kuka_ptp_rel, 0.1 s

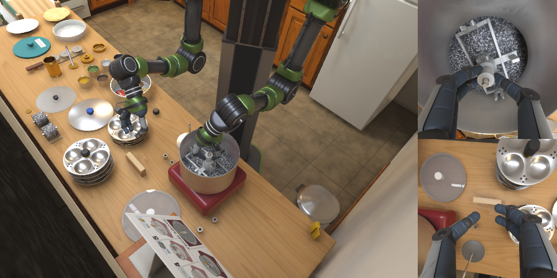R joints 30 -4 122 45 -100 92, 469 -343 204, 33 -10 -94, -39 -92 -3, 25, tips 0 -22 145, 12 21 147, -12 21 146. L joints -29 13 104 19 -84 153, 498 -51 199, -3 3 -100, 49 -87 -4, 16, tips 0 17 144, 12 -16 146, -12 -16 146. Torso joints 778. Base. Camera 1082 37 1064, -60 -10 -79, -22 97 5

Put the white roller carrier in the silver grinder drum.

R: GRIP(25.5)
L: GRIP(22.4)
L: SET_thumb({thumb_x 0.0, thumb_y 2.6, thumb_z 0.2})
L: SET_index({index_x 0.0, index_y -2.4, index_z 0.1})
L: SET_middle({middle_x 0.0, middle_y -2.4, middle_z 0.2})
